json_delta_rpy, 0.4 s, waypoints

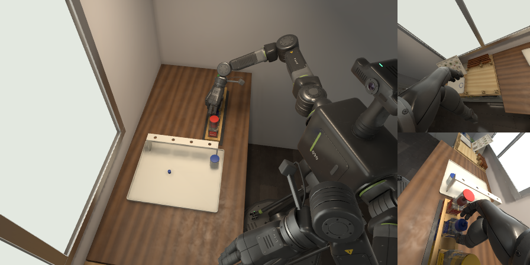R 266 -541 122, 0 0 -100, 70 71 0, 44, tips 15 17 124, 24 76 125, 6 76 125, -10 40 66, -21 39 59. L 477 234 561, 0 0 -100, -100 0 0, 96, tips 15 12 123, 21 -106 124, 4 -106 125, -13 -107 122, -28 -104 102. Base. Camera 618 339 1154, -17 -59 -79, -96 28 0

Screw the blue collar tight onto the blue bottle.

{"right": {"position": {"x": 1.0, "y": 0.1, "z": 0.1}, "rotation": {"roll": -0.3, "pitch": 0.3, "yaw": 52.9}, "thumb": {"thumb_x": 0.1, "thumb_y": -0.1, "thumb_z": 0.0}, "middle": {"middle_x": 0.0, "middle_y": 0.1, "middle_z": 0.0}, "ring": {"ring_x": 0.0, "ring_y": 0.0, "ring_z": -0.5}, "little": {"little_x": 0.4, "little_y": 0.1, "little_z": -0.3}}, "left": {"position": {"x": 1.4, "y": 0.3, "z": -0.6}}, "base": {"forward": -0.1, "left": 0.0, "turn_left": 0.0}}
